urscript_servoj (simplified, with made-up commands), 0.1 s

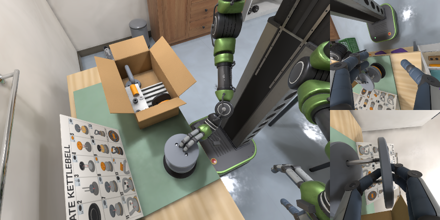R joints -64 3 57 -72 -41 99, 445 142 155, 96 28 10, -10 -3 99, 5, tips 0 -13 144, 12 10 146, -12 9 146. L joints 46 -14 125 -6 -97 -157, 265 391 263, -15 -40 -90, 30 85 -43, 70, tips 0 44 145, 12 -43 147, -12 -43 147. Torso joints 780. Base. Camera 575 333 776, -18 -52 -83, -92 40 -5
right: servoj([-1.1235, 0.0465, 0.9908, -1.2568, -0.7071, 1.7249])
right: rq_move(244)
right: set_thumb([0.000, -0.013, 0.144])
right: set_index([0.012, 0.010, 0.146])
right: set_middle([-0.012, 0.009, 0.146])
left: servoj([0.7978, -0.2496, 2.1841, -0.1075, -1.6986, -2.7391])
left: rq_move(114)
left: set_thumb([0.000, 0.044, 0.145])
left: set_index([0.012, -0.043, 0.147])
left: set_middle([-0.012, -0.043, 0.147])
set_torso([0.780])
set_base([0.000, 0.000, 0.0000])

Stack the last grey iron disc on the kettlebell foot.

right: servoj([-1.1228, 0.0587, 0.9531, -1.2913, -0.6982, 1.7648])
right: rq_move(255)
right: set_thumb([0.000, 0.017, 0.127])
right: set_index([0.012, -0.014, 0.133])
right: set_middle([-0.012, -0.013, 0.133])
left: servoj([0.7988, -0.2512, 2.1846, -0.1070, -1.6974, -2.7397])
left: rq_move(113)
left: set_thumb([0.000, 0.044, 0.146])
set_base([0.000, 0.000, 0.0005])
